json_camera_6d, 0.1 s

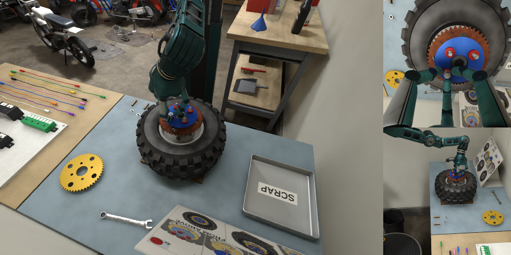R -66 -47 554, -1 64 77, 73 53 -43, 23, tips 0 -20 152, 17 10 152, -17 10 152. Base. Camera 615, 1 -64 -77
{"arm": {"position": [-0.066, -0.047, 0.554], "rotation": [0.688, -0.554, 0.469, 0.726, 0.534, -0.435], "gripper": 0.023, "thumb": [0.000, -0.020, 0.152], "index": [0.017, 0.010, 0.152], "middle": [-0.017, 0.010, 0.152]}, "base": [0.000, 0.000, 0.000]}

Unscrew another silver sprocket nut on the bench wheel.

{"arm": {"position": [-0.066, -0.047, 0.554], "rotation": [0.682, -0.558, 0.473, 0.732, 0.529, -0.430], "gripper": 0.020, "thumb": [0.000, -0.017, 0.152], "index": [0.015, 0.009, 0.152], "middle": [-0.015, 0.009, 0.152]}, "base": [0.000, 0.000, 0.000]}
